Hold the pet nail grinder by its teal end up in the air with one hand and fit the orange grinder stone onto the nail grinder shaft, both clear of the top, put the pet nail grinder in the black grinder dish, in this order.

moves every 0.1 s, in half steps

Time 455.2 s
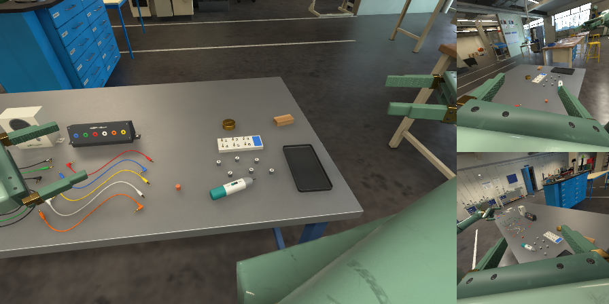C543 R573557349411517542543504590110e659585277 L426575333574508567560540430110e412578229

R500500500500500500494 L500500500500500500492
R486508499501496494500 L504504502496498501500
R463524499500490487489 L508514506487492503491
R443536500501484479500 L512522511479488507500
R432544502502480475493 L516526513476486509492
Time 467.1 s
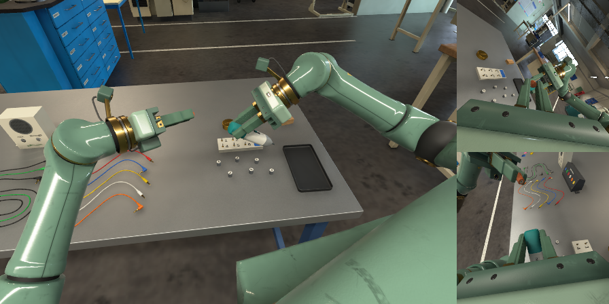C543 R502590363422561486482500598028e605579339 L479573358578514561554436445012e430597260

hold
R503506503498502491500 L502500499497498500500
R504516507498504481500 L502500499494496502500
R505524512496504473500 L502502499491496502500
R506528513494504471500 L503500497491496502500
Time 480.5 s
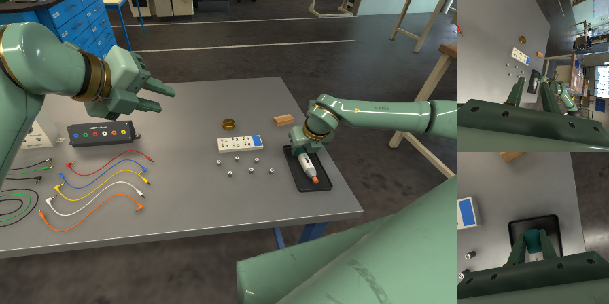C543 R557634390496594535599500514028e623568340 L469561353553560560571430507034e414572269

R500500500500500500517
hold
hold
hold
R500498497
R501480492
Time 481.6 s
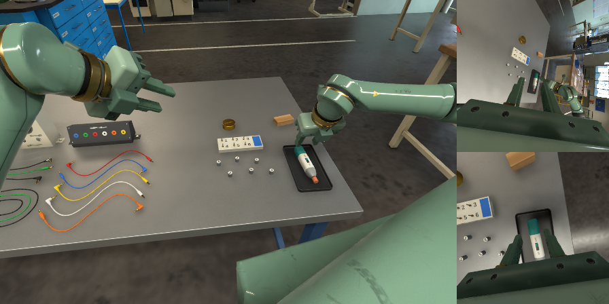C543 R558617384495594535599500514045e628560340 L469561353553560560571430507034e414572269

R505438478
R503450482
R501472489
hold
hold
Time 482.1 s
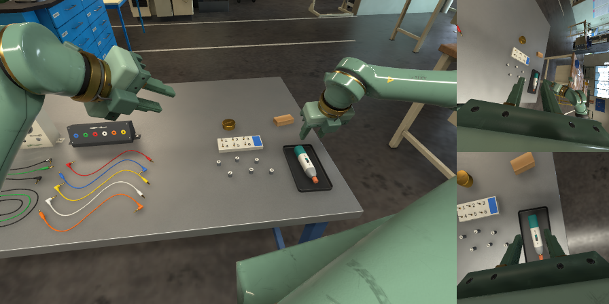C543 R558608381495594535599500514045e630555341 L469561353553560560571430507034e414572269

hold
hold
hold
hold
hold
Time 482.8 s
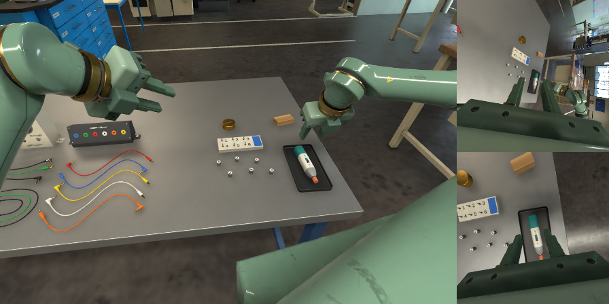C543 R558608381496594534599500514045e630555341 L469561353553560560571430507034e414572269

done
